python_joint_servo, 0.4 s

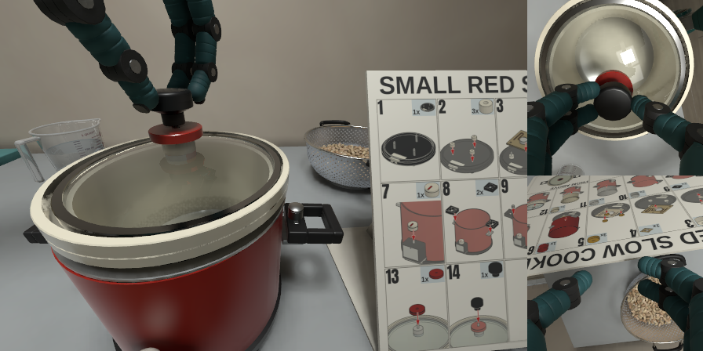R joints 91 89 -63 101 105 -99 -49, 436 -373 302, 0 0 -100, 11 99 0, 40, tips 0 -29 146, 12 28 147, -12 28 146. L joints 100 48 -65 113 -79 96 -117, 377 58 257, 0 1 -100, -91 41 1, 27, tips 0 22 145, 12 -21 146, -12 -22 146. Torso joints 474. Base. Head -4 29. Camera 198 -6 272, 87 -6 -48, -7 -100 0
right.servo_j([1.589, 1.553, -1.108, 1.758, 1.831, -1.724, -0.852])
right.gripper.move(0.040)
right.move_thumb(0.000, -0.029, 0.146)
right.move_index(0.012, 0.028, 0.147)
right.move_middle(-0.012, 0.028, 0.146)
left.servo_j([1.749, 0.830, -1.143, 1.966, -1.377, 1.674, -2.038])
left.gripper.move(0.027)
left.move_thumb(0.000, 0.022, 0.145)
left.move_index(0.012, -0.021, 0.146)
left.move_middle(-0.012, -0.022, 0.146)
torso.move(0.474)
base.move(0.000, 0.000, 0.000)
head.move(-0.069, 0.505)

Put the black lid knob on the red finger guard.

right.servo_j([1.585, 1.549, -1.111, 1.755, 1.830, -1.722, -0.854])
right.move_thumb(0.000, -0.029, 0.145)
right.move_index(0.012, 0.028, 0.146)
left.servo_j([1.709, 0.820, -1.105, 1.967, -1.401, 1.704, -2.814])
left.gripper.move(0.012)
left.move_thumb(0.000, 0.021, 0.145)
left.move_index(0.012, -0.020, 0.146)
left.move_middle(-0.012, -0.021, 0.146)
